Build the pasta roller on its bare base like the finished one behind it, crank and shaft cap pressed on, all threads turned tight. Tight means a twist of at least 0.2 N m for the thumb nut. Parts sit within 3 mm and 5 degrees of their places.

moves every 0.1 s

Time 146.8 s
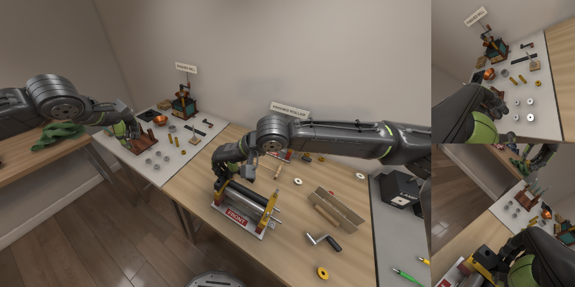C542 R505602320503600500411503545013t515532625i521560626m504559625r487557621l472556609e600548291 L429580340501600501493501400029t515475625i521431625m505431626r487430622l473429609e371541263

hold
hold
R500499499
R501499500
R502499499
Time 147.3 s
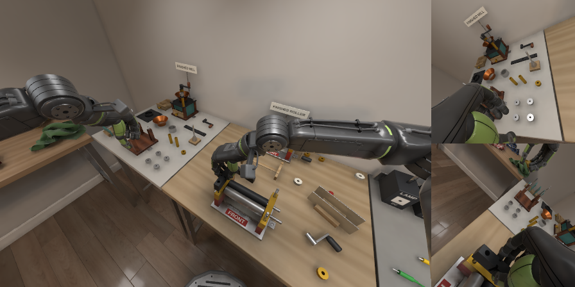C542 R505602320503600500411503545013t515532625i521560626m504559625r487557621l472556609e600547291 L429580340501600501493501400029t515475625i521431626m505431626r487430622l473429609e371541263

R503499498
hold
R501499498
R499499499
R498499500
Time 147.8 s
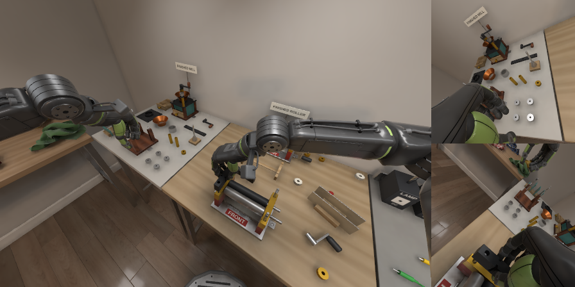C542 R505603320503600500411503545013t515532625i521560626m504559625r487557621l472556609e600548291 L429580340501600501493501400029t515475625i521431625m505431626r487430622l473429609e371541263

R498499499
hold
R501499497
R502499496
R502499496
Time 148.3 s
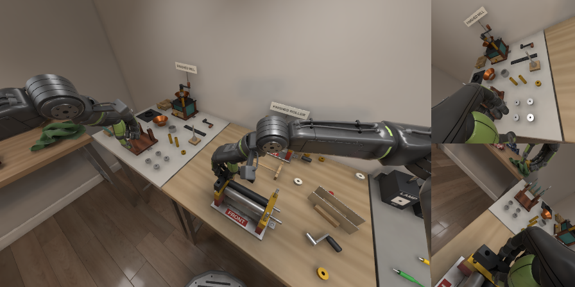C542 R505603320503600500411503545013t515532625i521560626m504559625r487557621l472556609e600548291 L429580340501600501493501400029t515475625i521431626m505431626r487430622l473429609e371541263

R502499497
R502501499500500501500
R503503500
R503504500500500501500
R502505500i499487495r501499500
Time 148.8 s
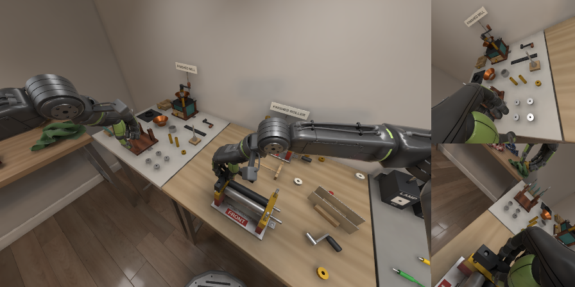C542 R506603320501600500411501545013t515532625i521560626m504559625r487556621l472556609e601549291 L429580340501600501493501400029t515475625i521431626m505431626r487430622l473429609e371541263

R501499499
R502499500
hold
R502499499
hold
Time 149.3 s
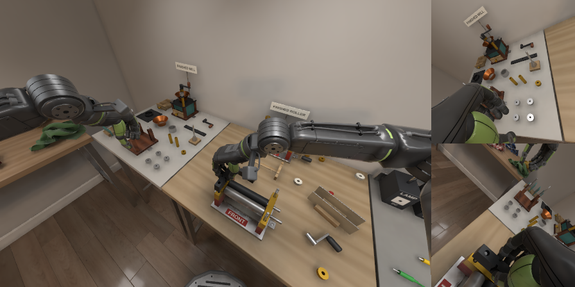C542 R506604320502600500411501545013t515532625i521561626m504559625r488557622l472556609e601549290 L429580340501600501493501400029t515475625i521431625m505431626r487430622l473429609e371541263

hold
hold
R502498500500500501500
R503498500499500501500
R502499501
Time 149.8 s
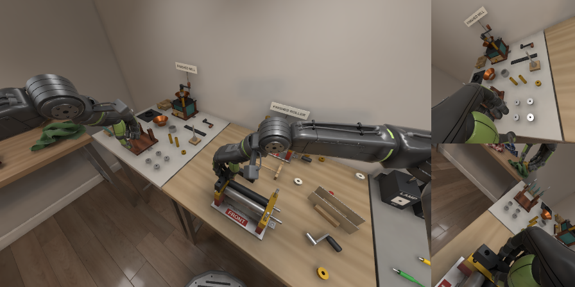C542 R506603320501600499411501545013t516532625i521561626m504560625r488557622l472556609e601549290 L429580340501600501493501400029t515475625i521431626m505431626r487430622l473429609e371541263

R500499501
R500499501
hold
R502499499
R504499497
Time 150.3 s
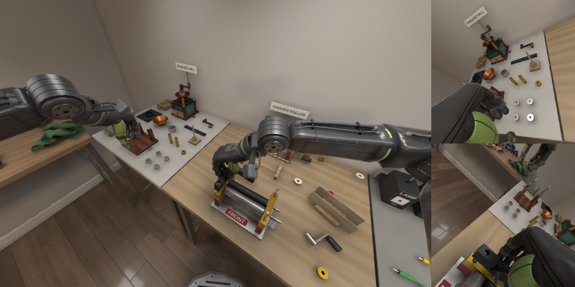C542 R506603321501600499411501545013t516532625i521561626m504560625r488557622l472556609e601549291 L429580340501600501493501400029t515475625i521431626m505431626r487430622l473429609e371541263

R503499497
hold
R501499498
R498499499
hold
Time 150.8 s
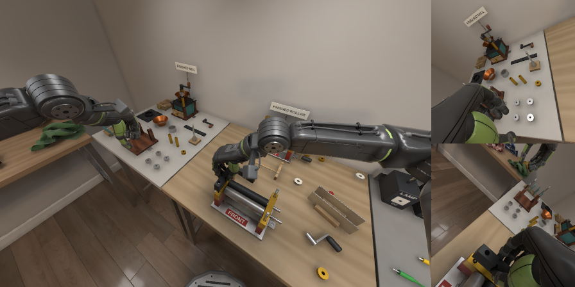C542 R505603320501600499411501545013t515532625i521561626m504560625r488558622l472556609e601549290 L429580340500600501493501400029t515475625i521431625m505431626r487430622l473429609e371541263

R500499499
R501501499
R502503499499499501500
R502504499
R502504499500500501500
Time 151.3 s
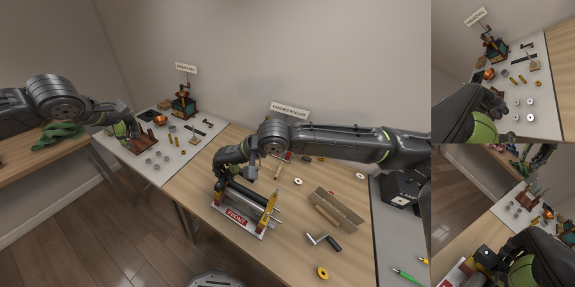C542 R506605320500600498410501544013t515532625i521561626m504560625r488558622l472556609e601551290 L429580340501600501493501400029t515475625i521431625m505431626r487430622l473429609e371541263

R501504499
R501504499500500501500
R501505499
R501505499
R501504499499500501500
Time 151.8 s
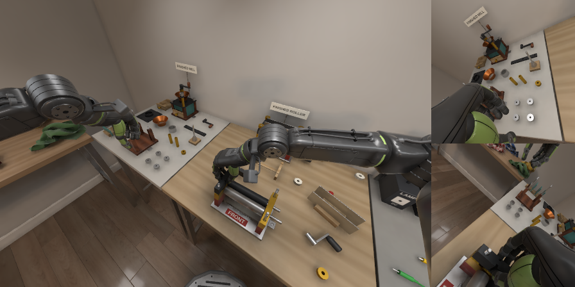C542 R506608320499600498410500544013t515532625i521561626m504560625r488558622l472556609e601553290 L429580340501600501493501400029t515475625i521431625m505431626r487430622l473429609e371541263

R501503499
R501502499
hold
hold
Rt501515495i499489496 L512501499500503500500t500499500i500501500m499502500r500501500l500501500
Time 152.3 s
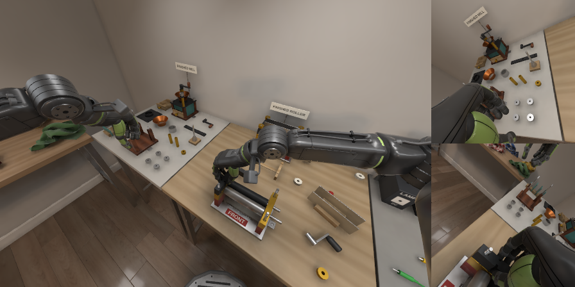C542 R506609320498600497410500544013t515532625i521561626m504560625r488557622l472556609e601554290 L430581340501600501493501400029t515475625i521431625m505431626r487431622l473429609e371541263

Rt500506498i499495498m500498499r500499500 L525504501500505500500
Rt500499500i500501500m500501500r500501500l500501500 L538508503500508500500
R502497499t500498500i500503500m500503500r500503500l500503500 L546510503500510500500
R502488499t500496500i501505500m500505500r500505500l500505500 L550511503501511500500e522485531
R503477499t500493500i500508500m500508500r500510500l500510500 L551511503501512500500e526487533
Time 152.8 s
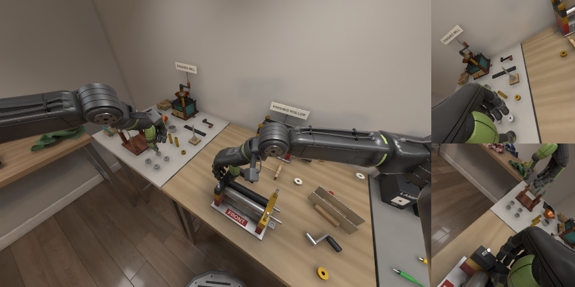C542 R506606320498600497410500544020t515529625i521565626m504563625r488561622l472560609e602553290 L453586342500600501475501403027t515474625i521432625m504432626r487431622l472430609e379536276

R516473500501502500500t500494500i500506500r500510500l501510500 L551510503500512500500e528491534
R532474502501504500500t500497500i500503500r500507500l500510500 L551511504500511500500e530494534
R543478503500505500500l500506500 L552511504501511500500e532495532
R548483503500505500500i500499500 L552511503501511499500e534498530
R550485503500505499500 L551511503500512499500
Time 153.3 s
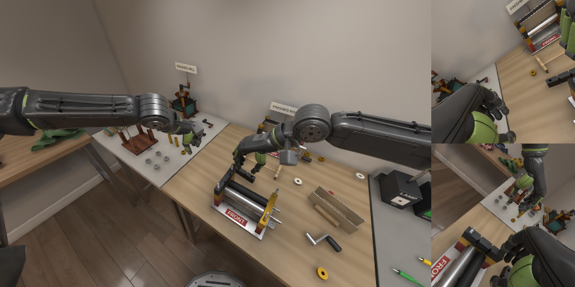C542 R526595322498600498414499551030t515524625i521569626m504569625r488570622l472571609e613548278 L481593345500600501455501411027t515474625i521432625m504433626r487431622l472430609e396532294

R550486503500506499500 L550511504500512500500
R550486504501506499500 L550511504501511500500
R550487504501506499500e519499468 L550511504501511499500e541505522
R550488504500506499500 L550511504501512499500e542506519
R549489504500506499500 L548512504501512500500e542509517
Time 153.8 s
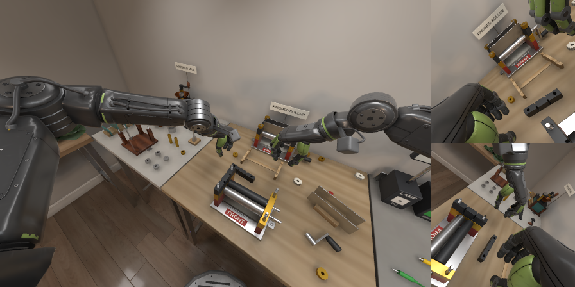C542 R554588325499600499421500561029t515524625i521569626m504569625r488570622l472571609e625548259 L509600347500600501436501423027t515474625i521432625m504433626r487431622l472430609e418534307

R549488504500505499500 L546518503500510500500e541515515
R548487504500505499500 L541523503500509499500e537518512
R546489504500506499500 L528533502501507499500
R542489504501505499500 L514538501501504499500
R532491502500504499500 L504534500
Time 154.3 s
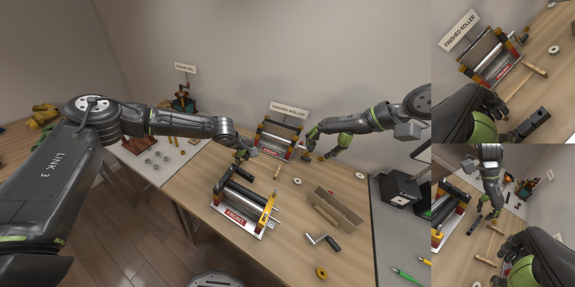C542 R579582328499600500427500568029t515524625i521569626m504569625r488570622l472571609e629550247 L525616349500600501426501432027t515474625i521432625m504433626r487431622l472430609e435545313

R521494501500503499500 L499523499
R509496500 L497511499
hold
R499499499
hold
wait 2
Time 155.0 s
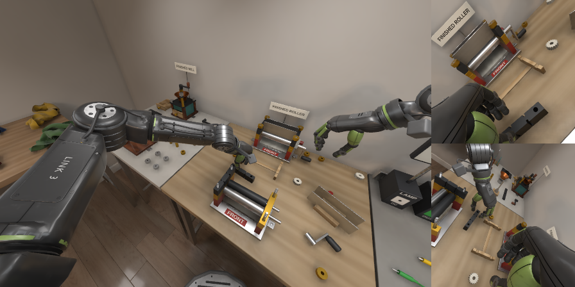C542 R583581328500600500428500570029t515524625i521569626m504569625r488570622l472571609e630550245 L525621349501600501426501432027t515474625i521432625m504433626r487431622l472430609e436550314

R497498499
R496498500
hold
R498499499
hold
hold
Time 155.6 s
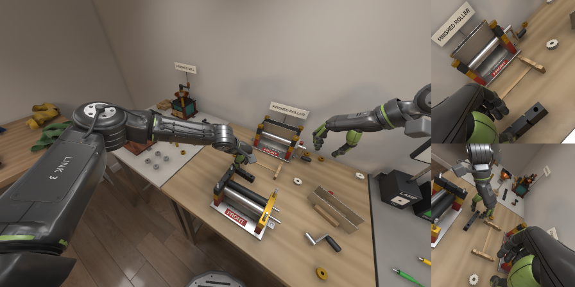C542 R582581328500600500428500570029t515524625i521569626m504569625r488570622l472571609e629550246 L525621349501600501426501432027t515474625i521432625m504433626r487431622l472430609e436550314

L499507499
L499515498e505507501
L500517497
L500515498
L499514498
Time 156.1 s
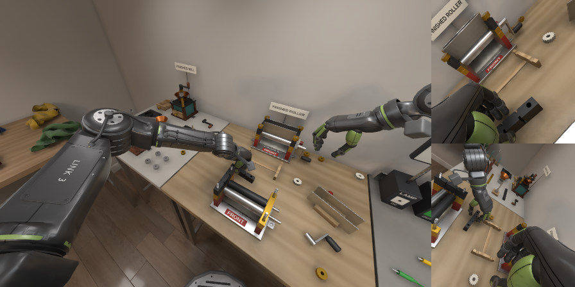C542 R582582328500600500428500570029t515524625i521569626m504569625r488570622l472571609e629550246 L525629349501600501426501432027t515474625i521432625m504433626r487431622l472430609e437554314

L499510499
L499505499
hold
hold
Lt500493500i500505500m500506500r500506500l500505500
hold
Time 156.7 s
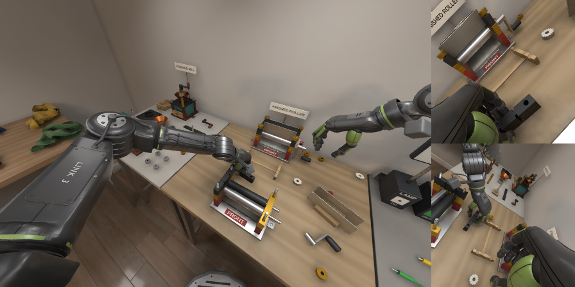C542 R582582328500600500428500570029t515524625i521569626m504569625r488570622l472571609e629550246 L525632349501600501426501432022t515471625i521434626m504435626r487434622l472432609e437556314

Li500506500m500506500r500506500l500505500
Lt500494500i500506500m500506500r500506500l500505500
Lt500499499i500501499m500506499r500506500l500505500
Lt500495498i500503499m500502499r500506500l500507500
Lt501488496i500505498m501502498
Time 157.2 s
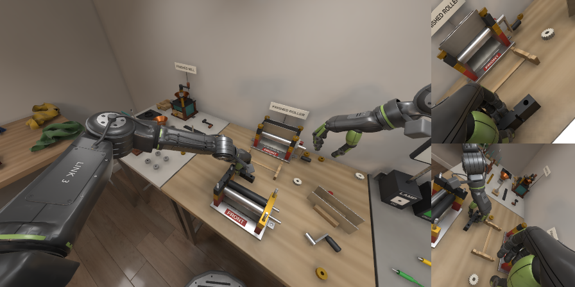C542 R582582328500600500428500570029t515524625i521569626m504569625r488570622l472571609e629550246 L525632349501600501426501432015t516469625i521438625m503440626r487443622l472441609e437556314

Lt501481494i499508498m501503498
Lt501480493i499510497m501504498r501504498
Lt501481494m500505498
Lt500482494
Lr500503499
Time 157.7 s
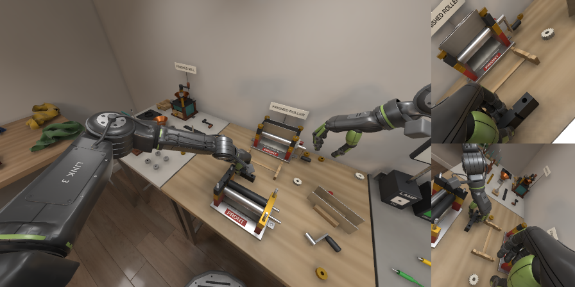C542 R582582328500600500428500570029t515524625i521569626m504569625r488570622l472571609e629550246 L525632349501600501426501432013t516467624i521437626m504440625r488444622l472443609e437556314

Li500511497
hold
hold
L499489499500501500500
L499479499500503500500
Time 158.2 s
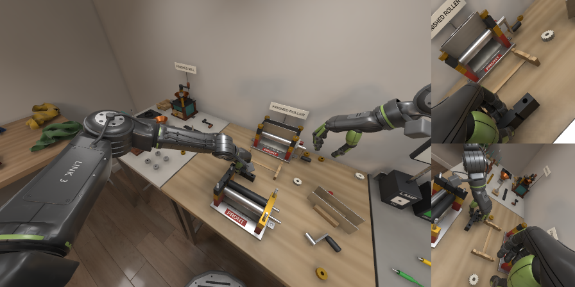C542 R582582328500600500428500570029t515524625i521569626m504569625r488570622l472571609e629550246 L525629349501600501426501433013t516467624i521438626m504440625r487444622l472443609e437555314

L499471499501508500500
L498467499501514500500
L499464499500517501500
L499461499500518501500
L499461498501519500500
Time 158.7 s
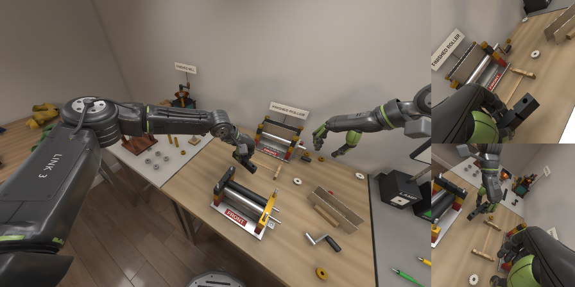C542 R582582328500600500428500570029t515524625i521569626m504569625r488570622l472571609e629550246 L525610349500600502410501457013t516467624i521438626m504440625r487444622l472443609e433546313

L500463497501519500500e498494499
L501467494500519501500t499482494e501495499
L502470489500519501500
L503476484501519501500
L505481480501519500500
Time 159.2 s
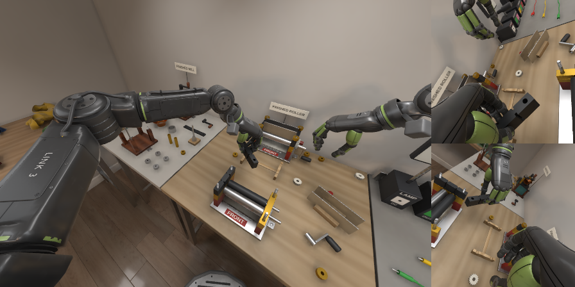C542 R582581328500600500428500570029t515524625i521569626m504569625r488570622l472571609e629550246 L527594343499600504400500491013t516467624i521438626m504440625r487444622l472443609e433544313

L507486475500519500500
L508491470500519501500
L509495466500519501500e510501501
L510498464500518501500e512500501
L510498463501518500500t498483494r501504498e511502501
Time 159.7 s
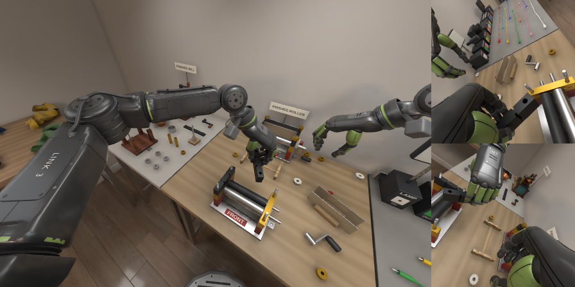C542 R582581328500600500428500570029t515524625i521569626m504569625r488570622l472571609e629550246 L532591326499600504404498527013t516467624i521438626m504440625r487444622l472443609e437545313

L510498462501519500500e513503501
L510499463500519501500e517503501
L511499462500518501500e520504501
L510499464500517500500e518502500
L508500467500516500500
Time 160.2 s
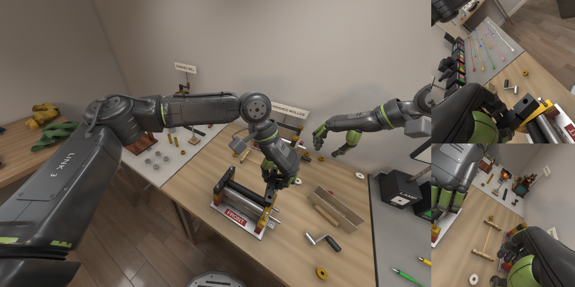C542 R582581328500600500428500570029t515524625i521569626m504569625r488570622l472571609e629550246 L538591306500600506419497558013t516467624i521438626m504440625r488444622l472443609e445545314

L506504477500512501500
L503508487500507500500
L500507495
L499502498
hold
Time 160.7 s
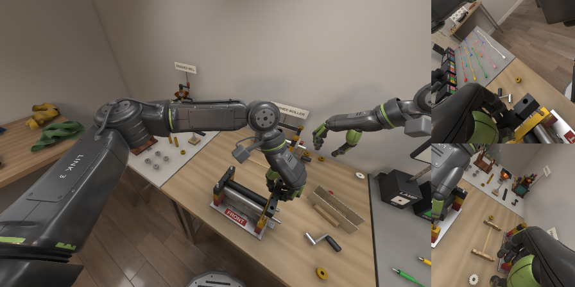C542 R582581328500600500428500570029t515524625i521569626m504569625r488570622l472571609e629550246 L540594302501600506424497565013t516467624i521438626m504440625r488444622l472443609e449548314

Lm500504498r500503499
hold
L499500499499502500500
L498501499498504500500
L498501499497504500500
L498501499498504501500
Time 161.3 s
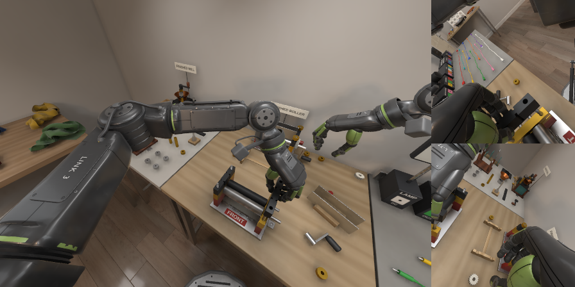C542 R582581328500600500428500570029t515524625i521569626m504569625r488570622l472571609e629550246 L540595302501600503427498569013t516467624i521438626m503440625r487444622l472443609e450550314

L499502499
L499503498500501500500
L499504498
L498504499
L498504499
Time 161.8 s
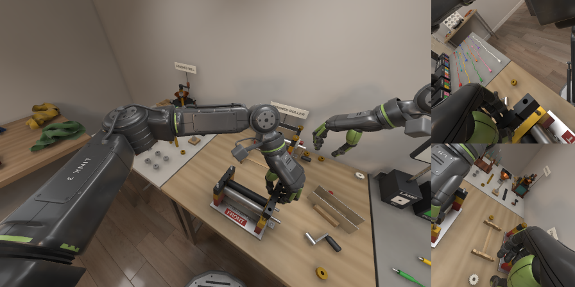C542 R582581328500600500428500570029t515524625i521569626m504569625r488570622l472571609e629550246 L540597301500600502429499571013t516467624i521438626m503440625r487444622l472443609e451551314

L499504499
L499504499
L499505499
L499505498
L499504499
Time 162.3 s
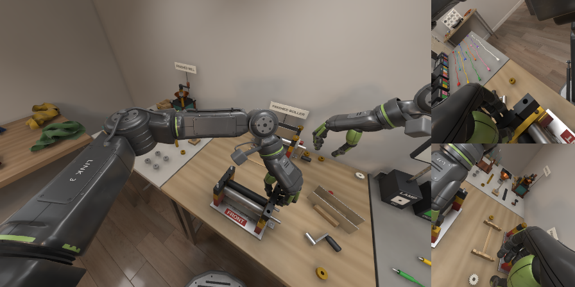C542 R582581328500600500428500570029t515524625i521569626m504569625r488570622l472571609e629550246 L540600301500600502429498571013t516467624i521438626m503440625r487444622l472443609e451553314

L499503499499500500500
L499504499
L499504499498500499500
L499504500498500499500
L499503500498500500500
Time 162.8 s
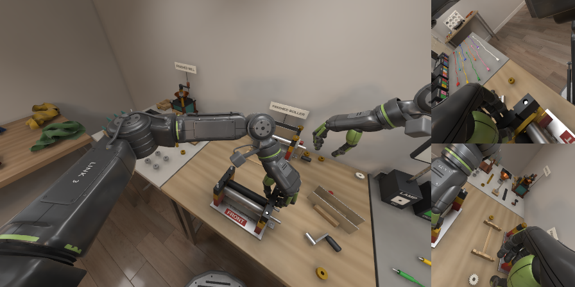C542 R582581328500600500428500570029t515524625i521569626m504569625r488570622l472571609e629550246 L540603302501600499429501570013t516467624i521438626m503441625r487444622l472443609e450556314

L499503500498500500500
L499504500498500500500
L499504499
L499504499t497483494m501503499
L498504499e501499500
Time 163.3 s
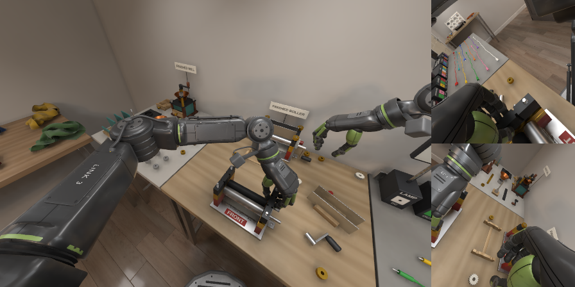C542 R582581328500600500428500570029t515524625i521569626m504569625r488570622l472571609e629550246 L540606302500600497429502570013t515467624i521438626m504440625r487444622l472443609e451559314

L499504499
L499503499
hold
hold
L499499499
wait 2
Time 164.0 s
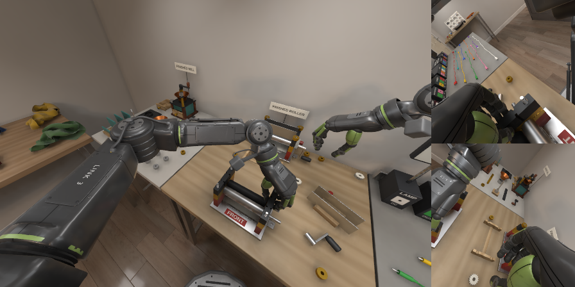C542 R582581328500600500428500570029t515524625i521569626m504569625r488570622l472571609e629550246 L540608302500600497429502570013t515467624i521438626m504440625r487444622l472443609e451559314

Rt499497501i499506501m500496498r500499499
Rt500486502i498518502m500483486r500488493l502494499
Rt500473500i496529500m501476469r501474476l504480490
Rt500469498i495529497m502481458r502472455l507467469
Rt500476497i496519496m502492465r502483457l506474458
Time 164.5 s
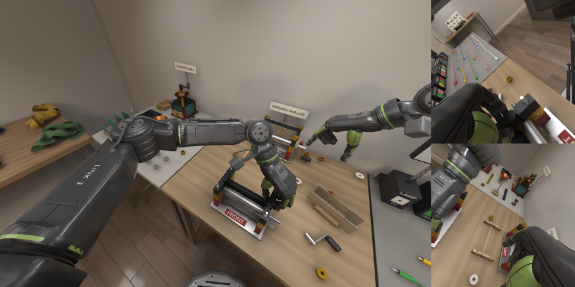C542 R582581328500600500428500570062t515495625i517600626m506544587r489540587l478543589e629550246 L540608302500600497429502570013t515467624i521438626m504440625r487444622l472443609e451559314

Rm501498483r500497472l502489466
Ri499503499m500499494r500500491l500500480
Rm500500497r500500498l500501494
Rr501500498
Rr501500498l500500498 Lt499487496i500508497m500503499
Rr500500498l500500498 Lt499496499i500503499m500501500r500501500
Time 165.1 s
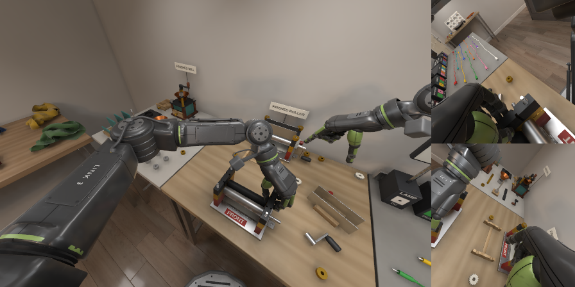C542 R582581328500600500428500570072t515488623i515606624m506544575r490540568l479538561e629550246 L540608302500600497429502570013t515467624i521438626m504440626r487444622l472443609e451559314

Rr500500498 Lt500501500i500499500m500499500r500499500l500499500
Rl500501499 Lt500503500i500497500m500497500r500497500l500496500
Rr500501499 Lt500505500i500495500m500494500r500495500l500494500
Lt500507500i500492500m500492500r500490500l499488500
Lt500505500i500495500r500490500l500491500
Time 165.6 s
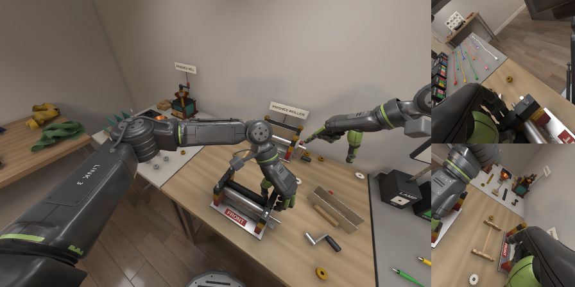C542 R582581328500600500428500570072t515488623i515606624m506544575r490540566l478539559e629550246 L540608302500600497429502570025t515473625i521433626m504434626r487438622l472436609e451559314

Li500498500l500493500
Li500501500l501497500
hold
R498499500t500511502i500495502
R491504505500501500500t500517502i500489502
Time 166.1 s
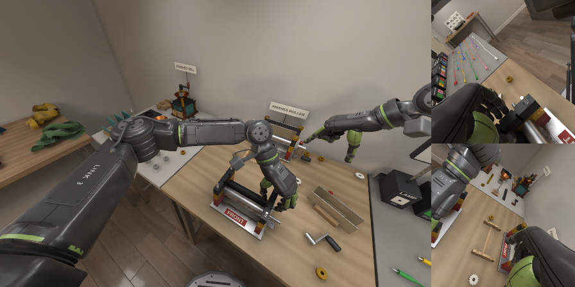C542 R582582329500600500428500570065t515493624i515603625m506544575r490540566l478539559e629550246 L540608302500600497429502570030t515476625i521431626m504431626r487431622l473429609e451559314

R483510511500503500500t500516501i500489501 L499497499
R474517518500504500500t500511500i500488500 L498487499
R467522523500505500500t500510500i500490500e490497528 L496477500500499500500
R464524526500506500500t500514500i500488500e488499531 L482476505500494500500
R463523526501506500500t500513500i500488500e486502532 L466479511500488500500
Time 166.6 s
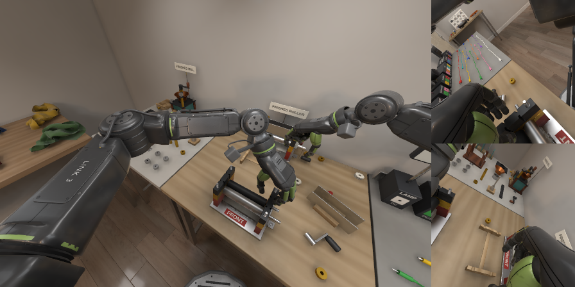C542 R566593341500600499435501576034t515514625i515583626m506544575r490540566l478539559e624550259 L535599304500600497425502566030t515476625i521431626m504431626r487431622l473429609e446555314

R462524526501506500500i500489500e482503535 L455484514500484500500
R463524526501506500500t500501500i500495500 L450489515500482500500
R464524526501506500500t500501500i500495500 L450491516500482500500
R465525526501506500500t500502499i500496499m500500499r500500499 L451491515500482501500e448492485
R465525526500506500500t500501500i500498500m500500499 L450491516500482501500e448489480
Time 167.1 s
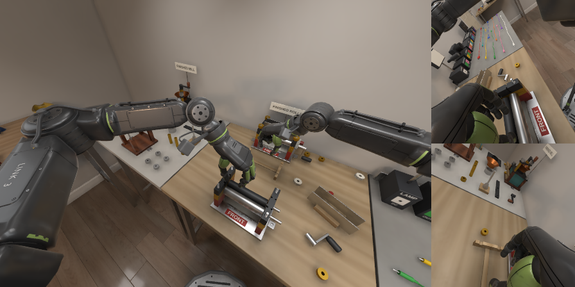C542 R547607355500600499444501583023t515521624i515573625m506544574r490540566l478539559e614552278 L509593312501600498407502537030t515476625i521431626m504431626r487431622l473429609e417550309

R464525526500506500500t500506499i500494499 L450491516500482501500
R464524526501506500500t500499500i500501500m500500501 L450490516500482501500
R464524526501506500500t500499500i500501500m500500501e463510529 L450490516501482500500
R466523525501506500500e462510526 L450491516501483500500
R469521523501506500500e463511522 L450491516500483501500
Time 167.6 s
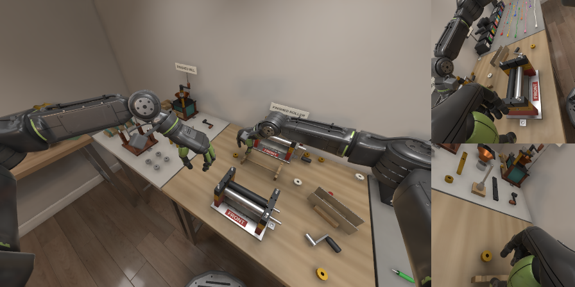C542 R528622370500600499453501588023t515521624i515573625m506544575r490540566l478539559e595559294 L481590322502600499400502503030t515476625i521431626m504431626r487431622l473429609e392547294

R477518517501505500500 L451492515500482501500
R485509512501503500500 L452490515500482501500
R494504505 L452490516500482501500
L452490517501482501500
L453490516501482501500e484499474
